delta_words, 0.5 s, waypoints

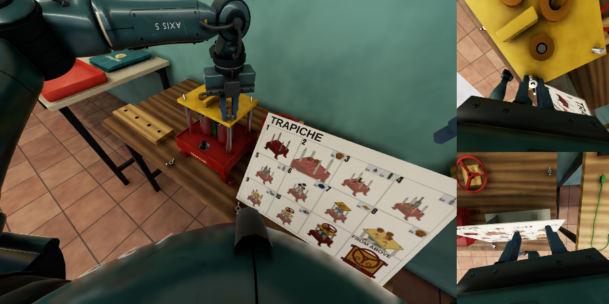R 374 181 187, 11 97 23, 90 0 -44, 50. L 2 271 380, 0 100 0, 98 0 18, 16. Base. Head 6 48. Camera 532, 0 74 67, 100 0 0

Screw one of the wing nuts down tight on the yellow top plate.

R left 1 away 1 L down 1 cw 47 close 9 B500500500 E501500
